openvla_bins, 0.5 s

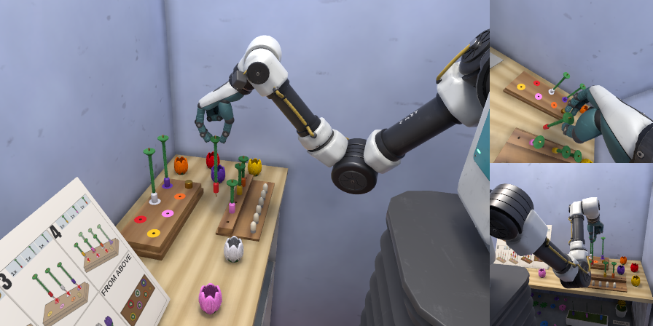R -71 -63 882, -3 88 47, -95 -17 25, 21, tips 16 27 124, 24 63 125, 7 64 125, -10 41 62, -21 39 56. Base. Camera 597, 3 -88 -48

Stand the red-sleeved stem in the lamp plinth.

47 139 95 128 121 123 17 128 128 128 128 128 128 128 128 128 128 128 128 128 128 128 128 128 128
